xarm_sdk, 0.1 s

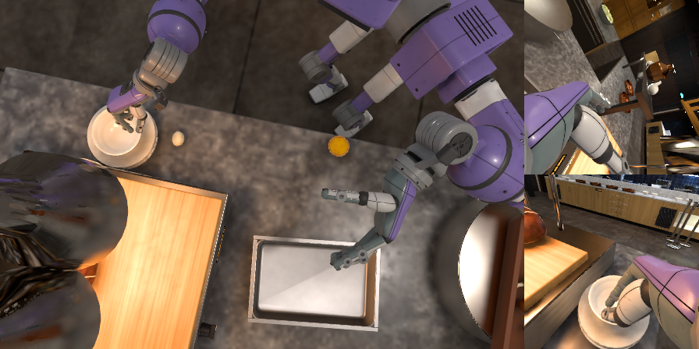R 699 -73 128, 24 36 -90, 82 -57 -1, 0, tips 15 36 125, 16 55 126, 6 44 74, -10 40 66. L 482 349 435, 93 -36 1, -33 -86 39, 96, tips 15 12 123, 21 -106 124, 4 -106 125, -13 -107 122. Camera 580 304 1157, -7 -12 -99, -84 54 -1
right.set_servo_cartesian([699.3, -73.2, 127.8, -179.7, -25.4, 55.3])
right.set_gripper_position(0)
right.move_thumb(15.4, 36.4, 124.5)
right.move_index(16.3, 54.9, 125.8)
right.move_middle(6.4, 43.5, 74.3)
right.move_ring(-10.1, 40.2, 65.9)
left.set_servo_cartesian([482.4, 348.6, 434.7, 88.3, -67.0, 70.7])
left.set_gripper_position(850)
left.move_thumb(15.0, 12.0, 123.1)
left.move_index(21.1, -105.6, 124.2)
left.move_middle(4.0, -106.2, 125.3)
left.move_ring(-12.6, -106.9, 121.5)

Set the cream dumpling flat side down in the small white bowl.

right.set_servo_cartesian([693.6, -69.9, 127.3, -179.6, -20.9, 60.7])
right.set_gripper_position(188)
right.move_thumb(15.4, 19.3, 124.5)
right.move_index(15.3, 74.9, 125.8)
right.move_middle(6.3, 43.5, 74.5)
right.move_ring(-10.1, 40.2, 66.0)
left.set_servo_cartesian([482.5, 348.8, 434.6, 88.2, -67.0, 70.7])
